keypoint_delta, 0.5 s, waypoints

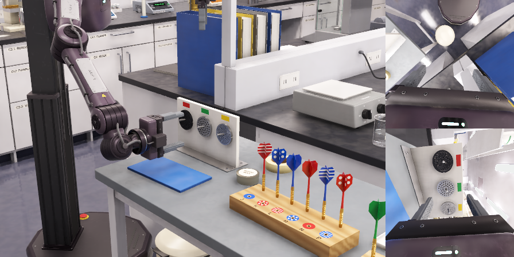R -46 531 1468, 76 1 65, 1 -100 1, 78. L 32 309 1936, 0 100 0, 8 0 100, 110. Camera 640, 0 34 94, 100 1 0

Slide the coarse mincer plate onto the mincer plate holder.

done
